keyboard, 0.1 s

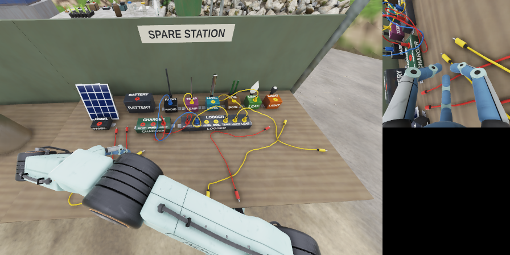R -292 533 232, 58 70 42, -56 72 -41, 19, tips 0 -18 146, 15 9 146, -15 9 146. Base. Head -3 54. Camera 581, 0 81 58, 100 0 0

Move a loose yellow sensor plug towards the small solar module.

> d3 f3 w1 q1
